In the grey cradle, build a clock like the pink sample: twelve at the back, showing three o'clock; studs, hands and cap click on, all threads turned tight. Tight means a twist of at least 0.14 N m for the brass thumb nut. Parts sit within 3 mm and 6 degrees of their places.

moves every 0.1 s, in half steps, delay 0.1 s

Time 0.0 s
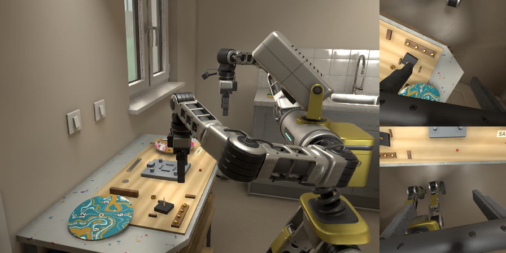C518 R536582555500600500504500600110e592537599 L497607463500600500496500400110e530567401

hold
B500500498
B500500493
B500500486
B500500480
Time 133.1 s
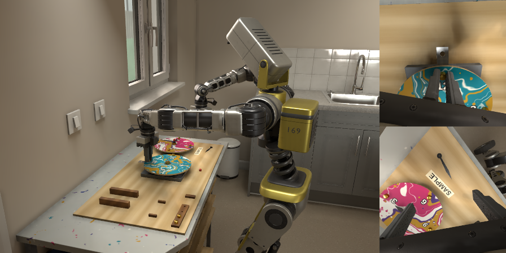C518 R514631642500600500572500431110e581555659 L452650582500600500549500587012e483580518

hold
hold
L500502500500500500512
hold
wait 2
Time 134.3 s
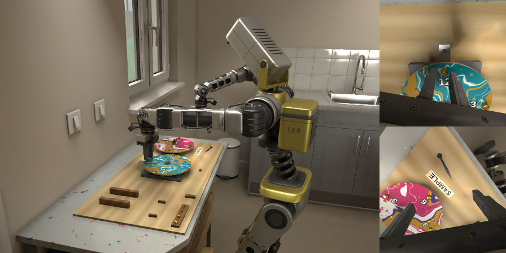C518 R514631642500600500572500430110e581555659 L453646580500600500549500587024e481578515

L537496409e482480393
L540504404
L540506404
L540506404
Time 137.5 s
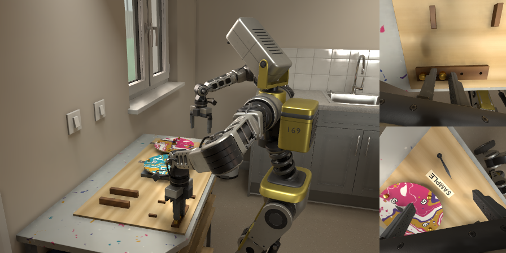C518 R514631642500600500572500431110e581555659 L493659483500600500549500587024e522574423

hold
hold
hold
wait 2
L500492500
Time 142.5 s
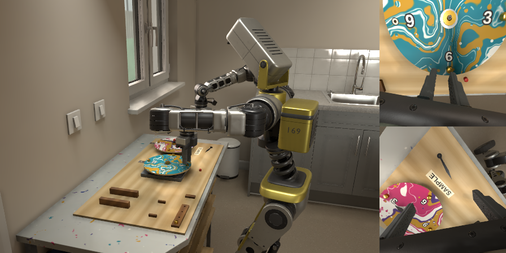C518 R514631642500600500572500430110e581555659 L497644565500600500548500588023e478574498

L491504396500492500500
L494506397500492500500
L494508397500492500500
L493508395498492501500
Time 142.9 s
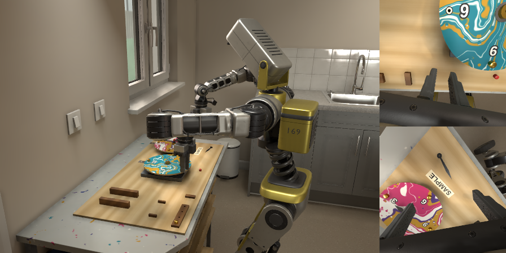C518 R514631642500600500572500431110e581556659 L496645543499600501541500591023e479574474

L491508396498492499500e547496394
L492508398499492498500
L492508398500492500500
L493508395498492501500
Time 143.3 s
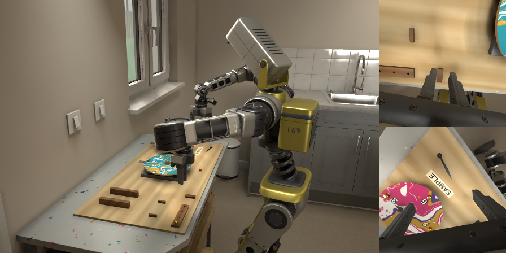C518 R514631642500600500572500431110e581555659 L494646520500600501536499593023e490574450

L493508395498492501503
L493508395498492501500
L491508396500492500500
L493508400499492498500
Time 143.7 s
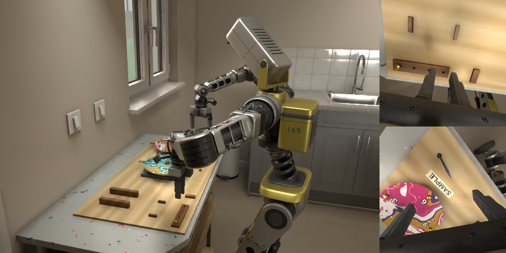C518 R514631642500600500572500430110e581555659 L493648497499600500530500595026e511575429

L493506408498492499500e593504461
L495504428498494501500
L496504451
L498502473
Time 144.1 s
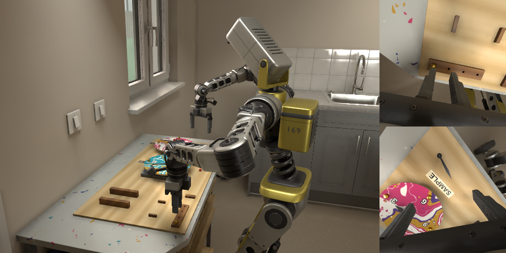C518 R514631642500600500572500430110e581555659 L491649478500600500525500597026e531575420

hold
hold
L499500502500498500500
hold
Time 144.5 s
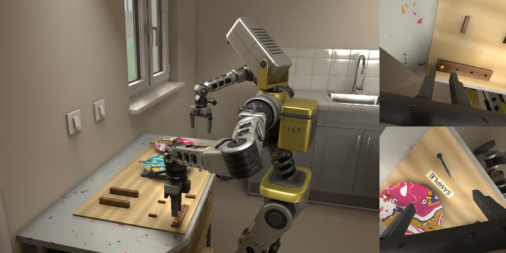C518 R514631642500600500572500430110e581555659 L491650474500600500525500597026e534575419

L500500500
L500502500
L500516500
L498530499
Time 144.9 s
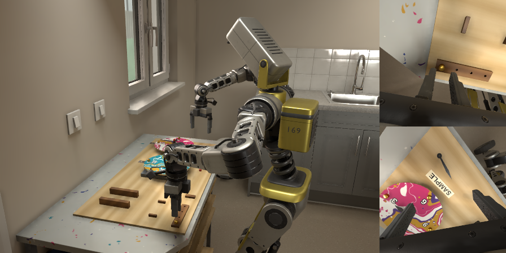C518 R514631642500600500572500431110e581555659 L491650474500600500524500597026e534575419

L498534499
L499532498
L500524500
L500516500
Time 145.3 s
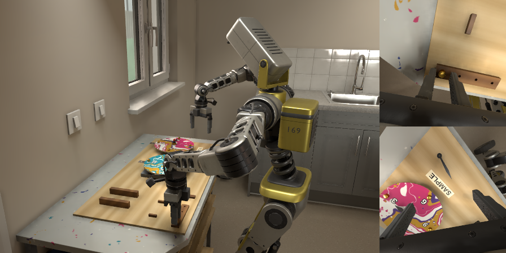C518 R514631642500600500572500431110e581555659 L491657474500600500524500597026e530575420

hold
hold
L500500500500500500473
hold
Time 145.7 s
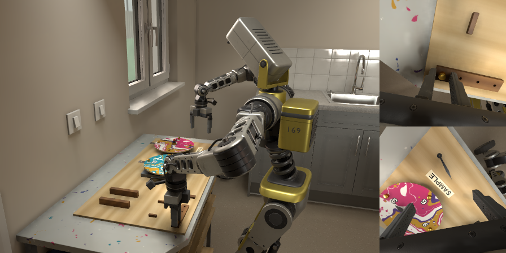C518 R514631642500600500572500431110e581555659 L491659474500600500524500597025e529574420

hold
hold
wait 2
L500492500
L499484502
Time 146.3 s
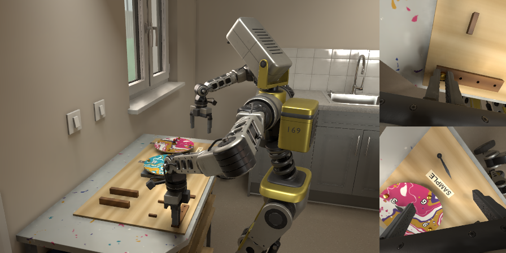C518 R514631642500600500572500430110e581555659 L491659474500600500524500597011e529574420

L496482514
L492482530
L485484553
L481486575
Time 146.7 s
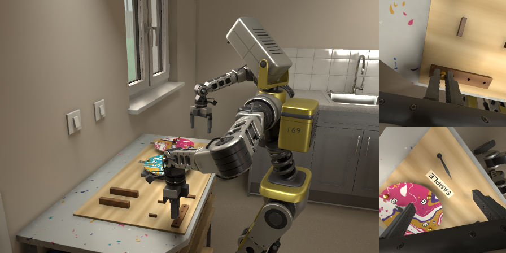C518 R514631642500600500572500430110e581555659 L489655479500600500524500597011e527575421

L477488591
L475488595
L473488598
L473488598
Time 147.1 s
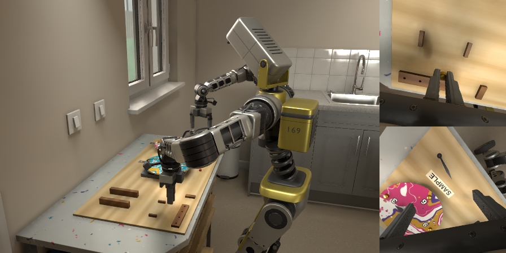C518 R514631642500600500572500430110e581555659 L484652499500600500524500597011e508575431

L475488595e422490580
L475488595
L475486597
L477488597
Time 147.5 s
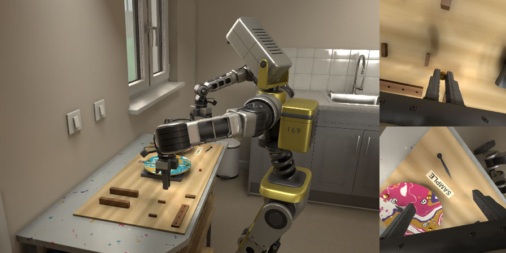C518 R514631642500600500572500431110e581555659 L478649520500600500524500597011e490573449

L475488595
L475488595
L475488591
L478490584e480496579
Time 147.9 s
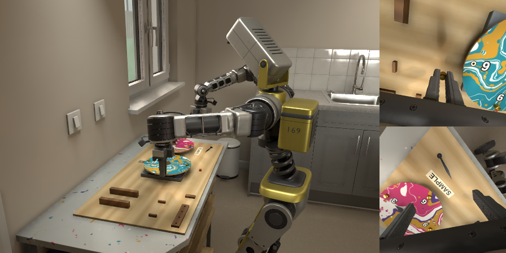C518 R514631642500600500572500431110e581555659 L473647541500600500524500597011e481573470

L482492566e490492562
L489494545
L494496523
hold
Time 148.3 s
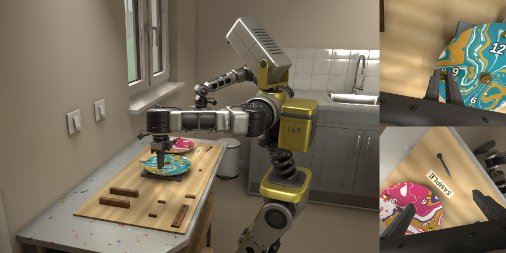C518 R514631642500600500572500431110e581555659 L470645554500600500524500597011e478572484

hold
hold
L499514498
L498526499
L498524499
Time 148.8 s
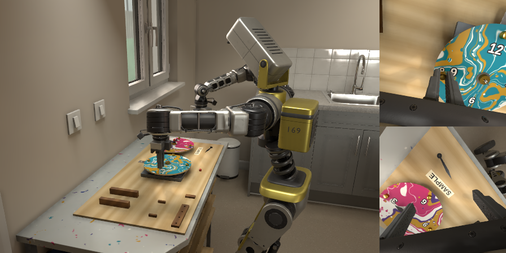C518 R514631642500600500572500431110e581555659 L470646554500600500524500597011e478573485

L500514500
L502508499
L500508500
hold
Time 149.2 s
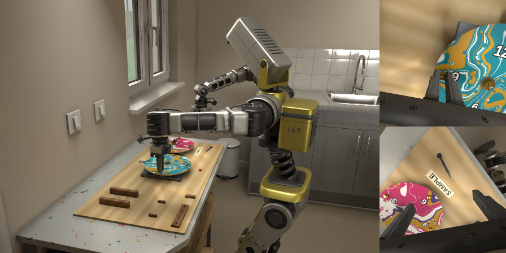C518 R514631642500600500572500430110e581555659 L469649554500600500524500597011e478575485

hold
L502502499
L502498499
L502500499
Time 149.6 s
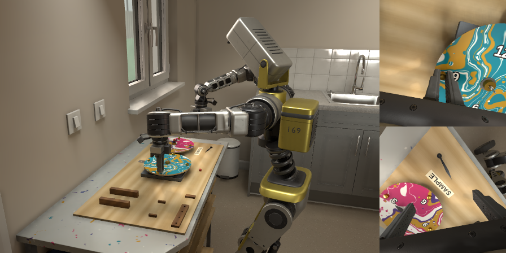C518 R514631642500600500572500430110e581555659 L469649554500600500524500597011e478575485

L500502500
L500506500
L500506500
L500504500
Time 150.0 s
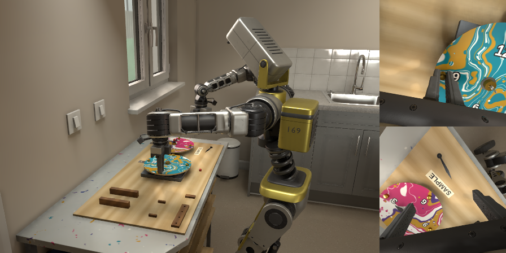C518 R514631642500600500572500430110e581555659 L470650554500600500524500597011e478575485

hold
hold
L500502500500500500512
hold
hold
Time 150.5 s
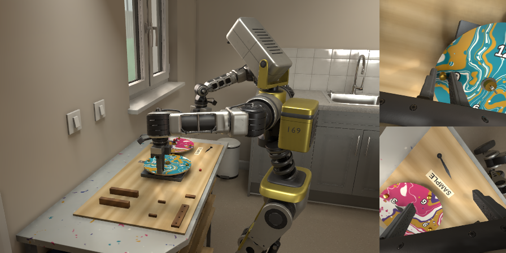C518 R514631642500600500572500430110e581555659 L470650554500600500524500597023e478575485

hold
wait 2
R486506481500506500488 L500494500
R469514461500514500466 L500488500
R453520441500520500500 L500486500
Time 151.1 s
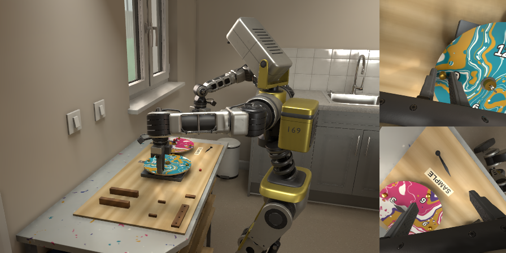C518 R512632639500600500570500428083e579555659 L470650554500600500524500597023e478575485

R442524428500526500477 L500488500500500500476
R439526422500528500500 L500486500
R436526421500528500477 L500486500
R436526419500528500500e422512442 L500492500
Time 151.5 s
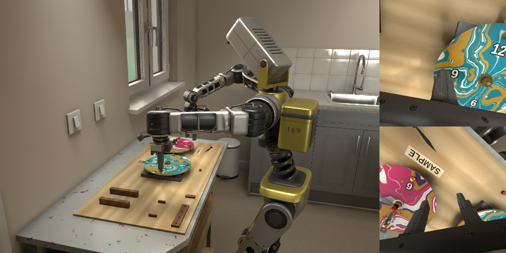C518 R500638624501600500554500416038e564557652 L470647554500600500524500597000e478574485

R436526421501528502480e424516437
R439526424501526502500e435520438
R442524428500524500490e440522435
R456520444500520500500
